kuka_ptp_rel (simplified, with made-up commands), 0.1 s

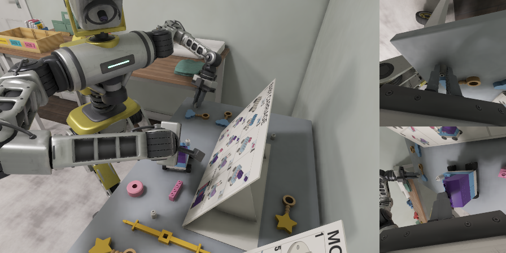R joints 94 33 -105 99 -39 58 11, 352 12 115, -43 63 -64, 37 -53 -76, 0. L joints 96 134 -117 137 -82 77 -91, 137 341 20, -1 -45 -89, 100 -3 0, 14. Torso joints 308. Base. Camera 744 -332 574, -55 57 -61, 72 70 0

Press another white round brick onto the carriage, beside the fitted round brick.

R: PTP_REL {A1 0.04, A2 0.00, A3 0.03, A4 -0.02, A5 0.04, A6 0.06, A7 0.02}
L: PTP_REL {A1 0.98, A2 -0.71, A3 2.05, A4 0.33, A5 2.39, A6 2.50, A7 1.75}
L: GRIP(0.4)
